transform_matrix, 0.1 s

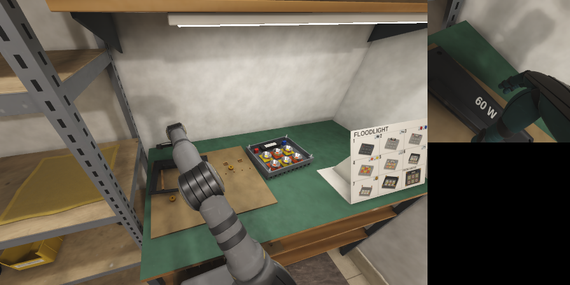R 640 105 60, -14 2 -99, 98 -17 -14, 81, tips 13 -9 103, 18 88 105, 3 89 106. Base. Camera 22 132 619, 75 -25 -62, -31 -95 0
matrix: 0.167 0.976 -0.139 0.640 0.986 -0.166 0.020 0.105 -0.004 -0.141 -0.990 0.060; gripper: 0.081; thumb: 0.013 -0.009 0.103; index: 0.018 0.088 0.105; middle: 0.003 0.089 0.106
base: 0.000 0.000 0.000

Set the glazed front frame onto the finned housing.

matrix: 0.167 0.976 -0.139 0.639 0.986 -0.166 0.020 0.105 -0.004 -0.141 -0.990 0.049; gripper: 0.078; thumb: 0.013 -0.005 0.105; index: 0.018 0.084 0.105; middle: 0.003 0.085 0.106
